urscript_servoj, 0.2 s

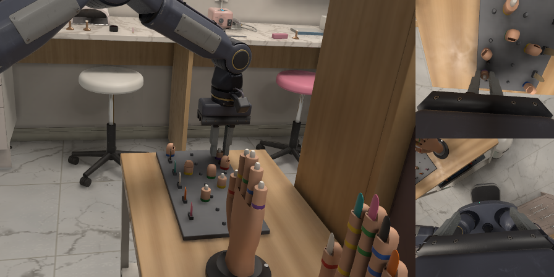R joints -38 15 22 78 -16 106 59, 287 -2 443, 0 0 -100, 0 -100 0, 110. L joints 46 50 0 54 -15 63 -106, 449 631 31, 0 0 -100, -91 -41 1, 18. Torso joints 507. Camera 552 -333 493, -12 90 -41, 98 18 9
servoj([-0.6719, 0.2683, 0.3879, 1.3534, -0.2779, 1.8422, 1.0292]) # right
rq_move(0) # right
servoj([0.8008, 0.8653, -0.0082, 0.9452, -0.2641, 1.0922, -1.8545]) # left
rq_move(213) # left
set_torso([0.507])

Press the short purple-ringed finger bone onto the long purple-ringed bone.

rq_move(254) # left
